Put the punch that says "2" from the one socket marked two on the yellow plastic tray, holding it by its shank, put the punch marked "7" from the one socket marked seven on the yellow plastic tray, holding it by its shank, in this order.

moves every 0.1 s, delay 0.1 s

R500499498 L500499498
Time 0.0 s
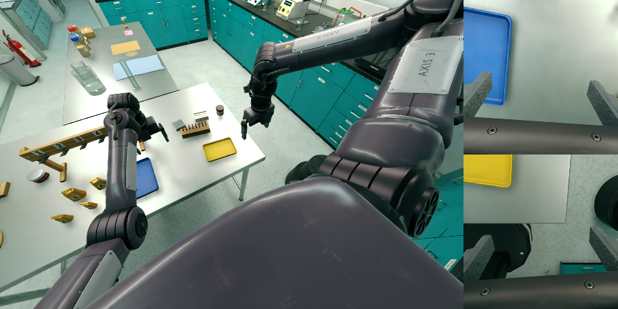C557 R524628357500600500583500556110e581523323 L415637344500600500583500556110e437599257

R500501498 L500502498
R500508498e497508502 L500508498e499506502
R500516499e497517501 L500516498e499515502
R500522499e497522502 L499522498e499519502
R500525499e496522503 L499525499e500518502
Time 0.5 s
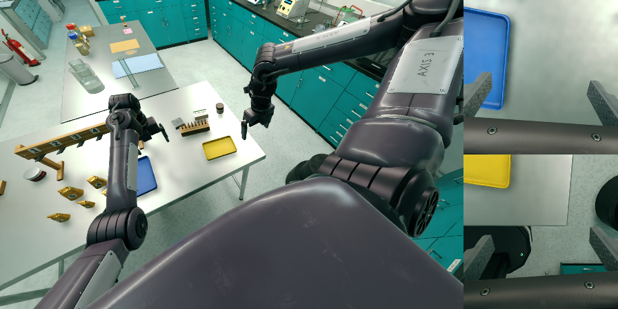C557 R524629357500600500583500556110e580522323 L416638344499600500582501557110e437598257

R500524498e496522503 L500524498e500518502
R500520498e497521502 L500520498e500518502
R500517498e498520501 L500517498e500517503
R500518498e497520501 L500518498e500517503
R500517499e497520501 L500517499e500517503
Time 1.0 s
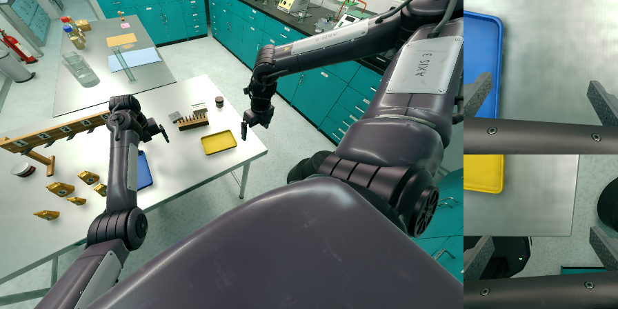C557 R524630357500600500583500556110e580523323 L415639344500600500583500556110e437598257

R500512499e498517500 L500512499e499515503
L500504498
hold
hold
hold
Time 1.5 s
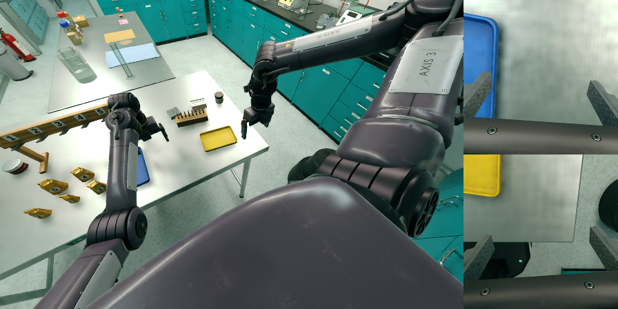C557 R524628357500600500583500556110e581523322 L416637344499600500582501557110e437599257

hold
R497499502502503503500
R494498504505507506497
R493498506507509509500
R492497508508511511495
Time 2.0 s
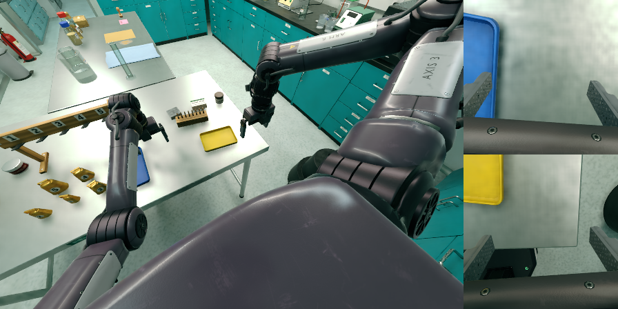C557 R522628359494600505586503551110e584525322 L415638344499600500582501557110e437599257

R492497508508512511500
R491497509509512511500
R490497509509512511500
R491496510508512512496
R492496509508512512500
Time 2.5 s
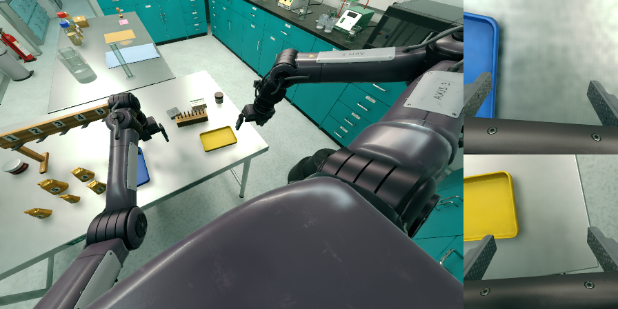C557 R517627365476594523594516532101e596537316 L415638344499600500582501557110e437599257

R492496509508512512500
R492495510508512512500
R492495510507512512496
R492496509507512512500
R492496509508512512497e505529485
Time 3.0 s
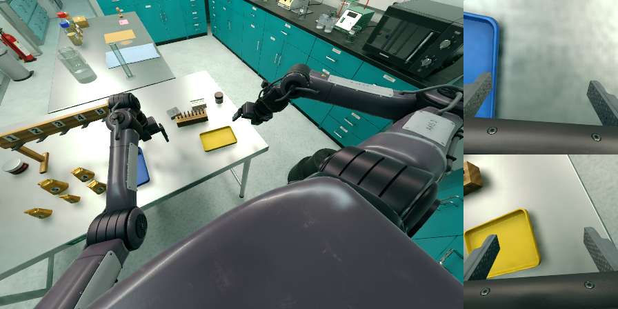C557 R512625371463583543593535513097e604559308 L415638344499600500582501557110e436599257

R492495510507512512500e503522488
R493495511507513512500e501518490
R492495511506513512500
R492495511506513512495
R492495511506513512500
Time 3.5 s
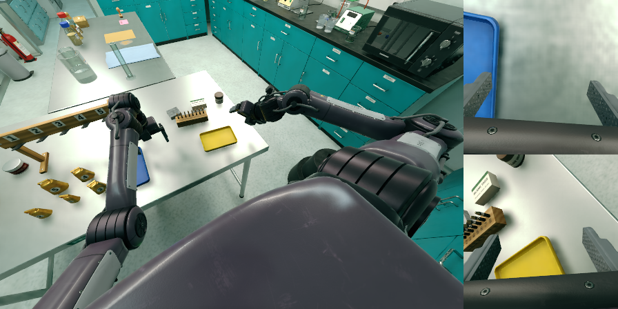C557 R508623378459567561584554497089e606572301 L415638345499600499582501557110e436599258

R493496511505513512497
R493495512504513512500
R493496512504514511496
R492496513503515511500
R492496514502515511496
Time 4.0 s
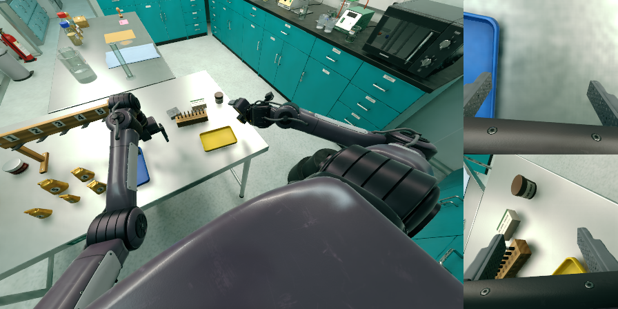C557 R504621385464553577567572481082e603582299 L415638345499600500582501557110e436599257

R492497514501515510500
R493498514499516508496
R492498514497517507500
R491499513496517507495
R491500513494516505500
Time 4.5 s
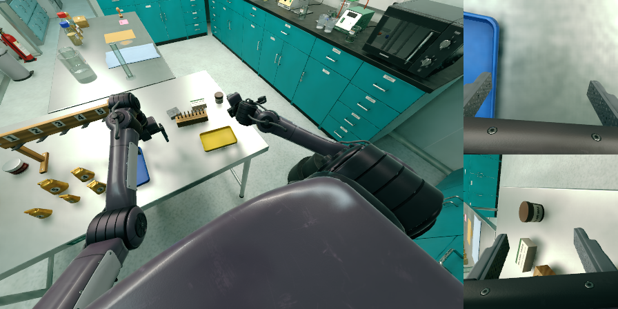C557 R500621394481551584545581462069e590597302 L415638344499600499582501557110e436599258

R490501512492516503495
R489501510491515502500
R488500509490514502496
R486501508488514501500
R484502506487513500494
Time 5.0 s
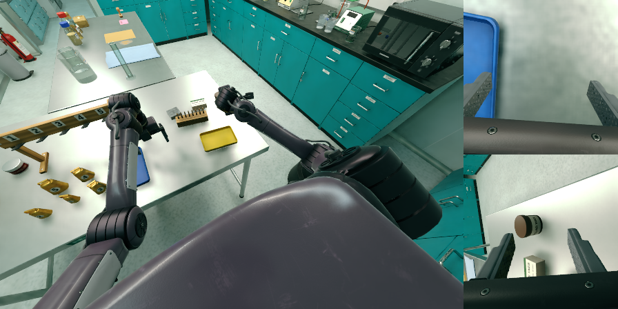C557 R494622401501564577526574438060e569607308 L416638344499600499582501557110e437599257

R481501504486512500500
R479501503485510500494
R474500500484507500500
R469500497483505502494
R464499494483501504500
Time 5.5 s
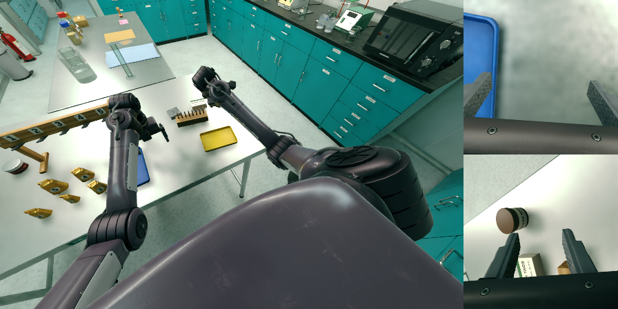C557 R482623403514583554513552416042e542606316 L416638344499600500582501557110e437599257

R462499492483498505495
R461498490484496507500
R462497489485494508495
R463497488486492509500
R464497488487492510496
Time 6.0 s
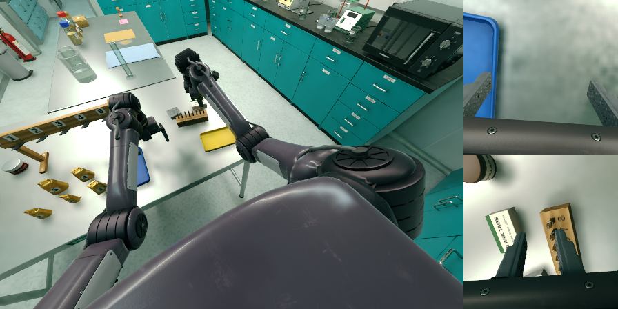C557 R461623399501597525514525404032e517597317 L416638344499600500582501557110e437599257

R465497487488492510500
R467497487488491510500
R470496488489492510500
R474496489490493509496
R480497491492494506500
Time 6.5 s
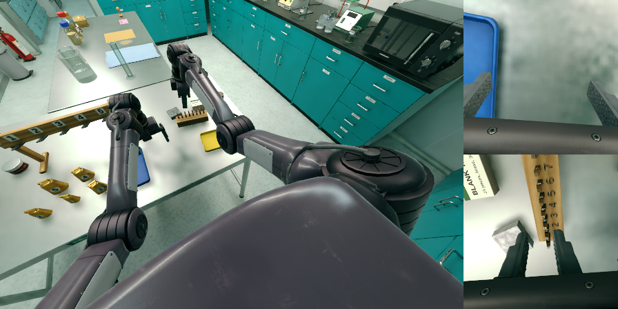C557 R443622393481598500527505404024e503586317 L416638344499600500582501557110e437599257

R486497493494496504500
R493497494497498503500
hold
hold
hold
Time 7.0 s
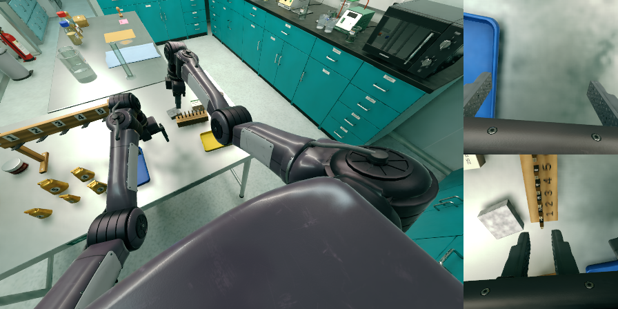C557 R437621390475597492532500405024e500578318 L416638344499600500582501557110e437599257

R501499498
hold
R501504498
R501514497
R501521496
R501523496500499500500
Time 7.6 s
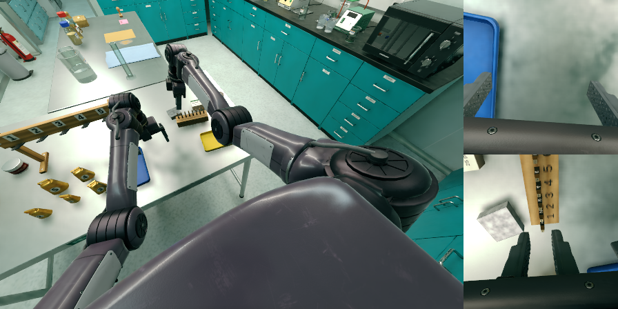C557 R437624391475597492532500405024e500579318 L416638344499600500582501557110e437599257

R501521497
R501517498
R502513498
R502510497
R502507497
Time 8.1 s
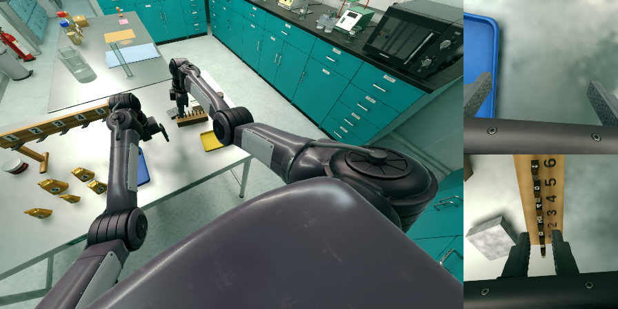C557 R437635390476597491532500405024e501579319 L416638344499600500582501557110e437600257

hold
hold
R501498496501500500476
hold
R501499496500500500500
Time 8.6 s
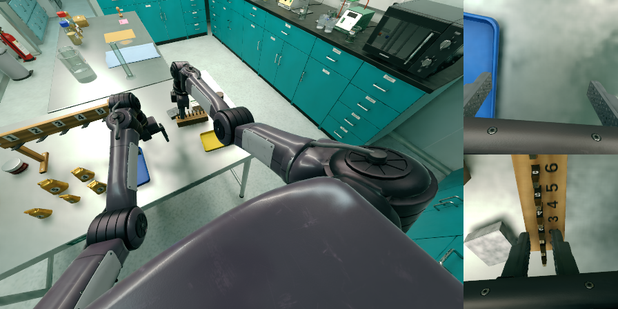C557 R437637390476597492532500405024e501580319 L416638344499600499582501557110e437599257

hold
hold
R502498497
hold
hold
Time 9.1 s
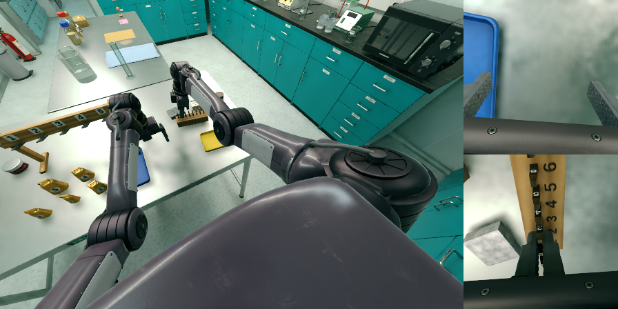C557 R437637390476597492532500405005e501580319 L416638344499600500582501557110e437600257

hold
hold
R501493497
R501486497
R502479497
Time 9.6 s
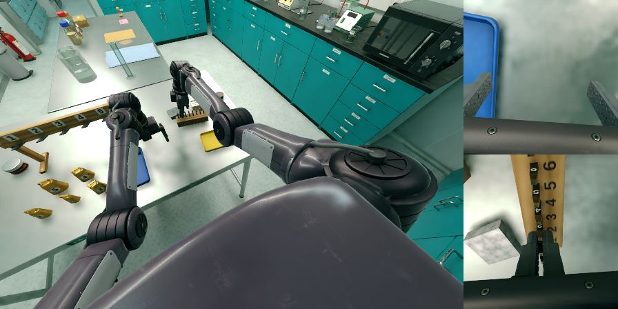C557 R437636390476597492532500405005e501580318 L416638344499600499582501557110e437599257

R502476497
R503471496501499499500
R505468494502497498500
R511474491505494496500
R517482489508490495500
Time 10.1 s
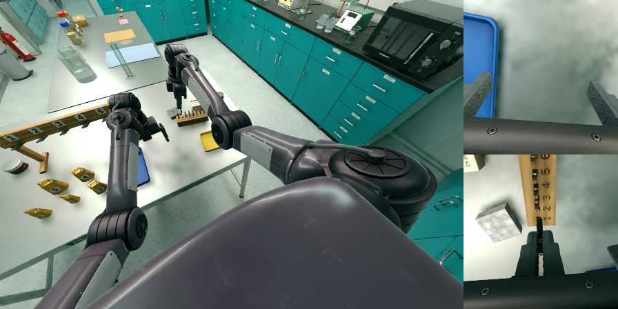C557 R439621389478597494535502406005e500581317 L416638344499600500582501557110e437599257

R520491488510488493500
R521497488510488492500
R521503488510487492500
R521505488510487493500e511520491
R521506488510487493500
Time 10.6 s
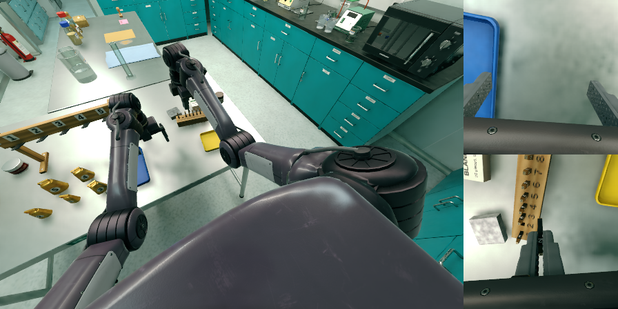C557 R450619384490599509557513419005e505595311 L416638344499600500582501557110e437599257

R520505488510488493500
R520506488510488492500
R520505488510488492500
R519505488510487493500
R519505488510487493500
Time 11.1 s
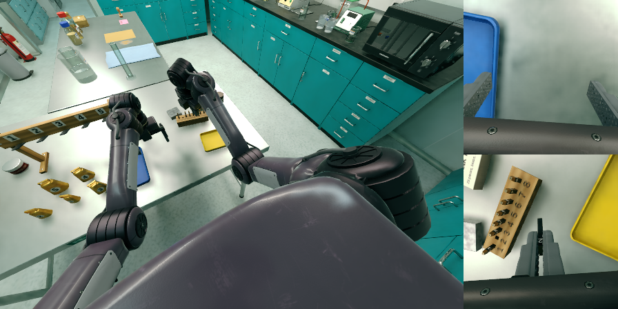C557 R461622378499596528576519438005e514607304 L416638344499600499582501557110e437599257

R520506489510488493500
R519505489510488493500
R519505489510488493500
R519505488510488492500
R518505488510488492500
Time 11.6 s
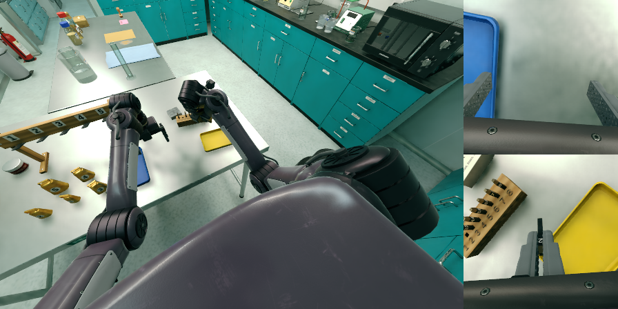C557 R471626372502588547591518462005e528617298 L416638345499600500582501557110e437599257

R518504489510488493500
R518505489510487493500
R518506488510487493500e541499502
R518508488511488493500e546492508
R517510488510488493500e550482516
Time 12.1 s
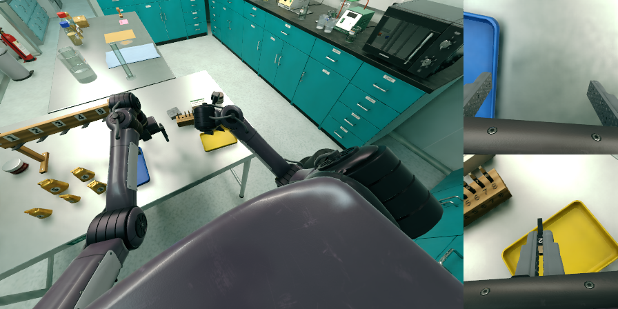C557 R481629366500577564599510488005e550619297 L416638345499600499582501557110e437599258

R515512489509489494500e549472523
R512514490508490495500
R508517493505493496500
R505517497502497498500
R502510499
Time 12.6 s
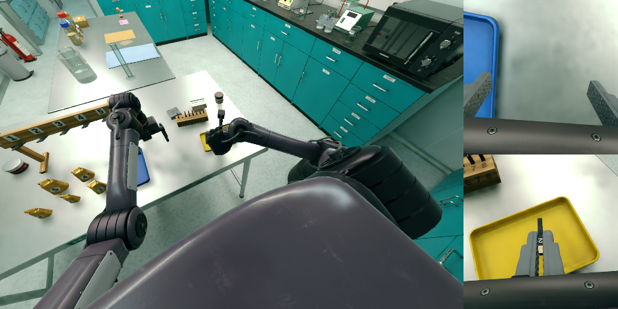C557 R487637362496567574600500505005e574603310 L416637345499600500582501557110e437599257

hold
R500499498
hold
hold
hold
R500498499
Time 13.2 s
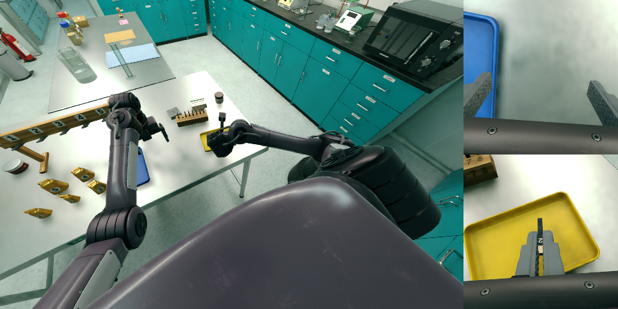C557 R488639362495567574600500506005e576599313 L416638345499600499582501557110e437599258

R500497498
hold
hold
hold
R499504500500500499509
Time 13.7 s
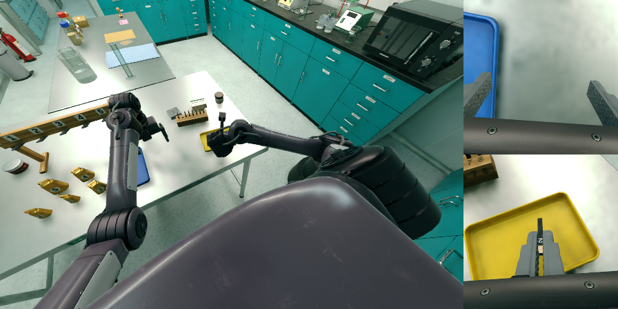C557 R488638362495567574600501506005e576600312 L416637345499600500582501557110e437599257

R499509500
R499510500
R499509499
R500507498
R501505497
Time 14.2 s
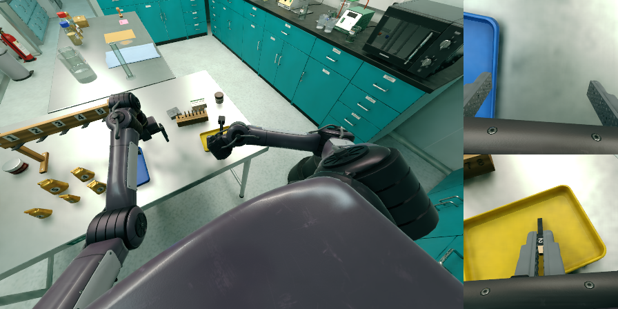C557 R488643362496567574600500506005e575596316 L416638344499600499582501557110e437599258

hold
R500501498500500500509
hold
hold
R500499499500500500510
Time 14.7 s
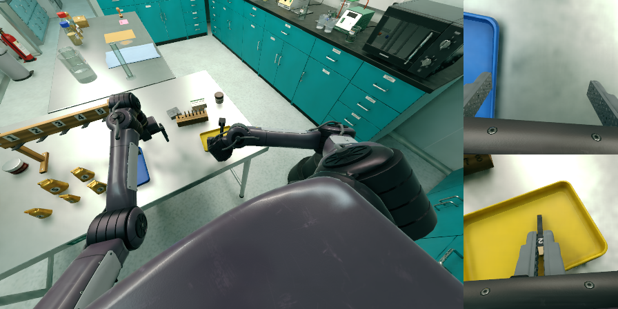C557 R488644362496567574600500506006e576594318 L416637345499600500582501557110e437599257

R500499499500500500509
R500499499
hold
hold
hold
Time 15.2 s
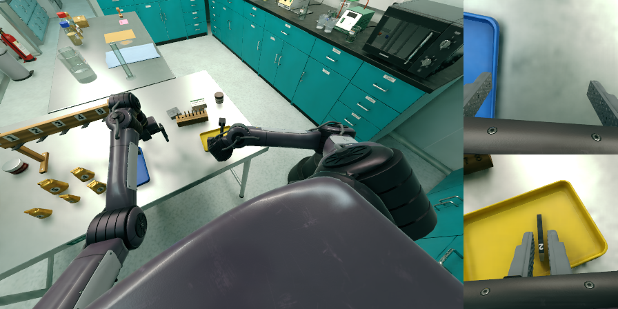C557 R488645362496567574600500506015e576594318 L416638344499600499582501557110e437599258

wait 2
R498486498
R497473499499500500503
R496468503497504502500
R495468508496508503505
R493474512494512504500
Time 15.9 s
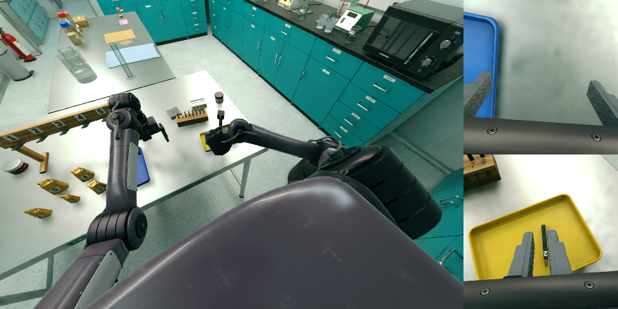C557 R486635362496568573600502504015e572606308 L416637345499600500582501557110e437599257

R491480514493514505500
R489486514492515505500
R489489514492515506500
R489492514492514506500
R489493514492514506500
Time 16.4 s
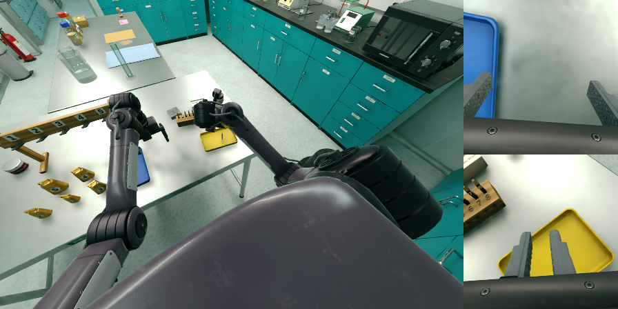C557 R482626370506579561597509478020e547619298 L416638345499600500582501557110e437599258

R489495513492514506500
R488497513492514506500
R488498513492515506500
R489498513492515506503
R488498513492514506500
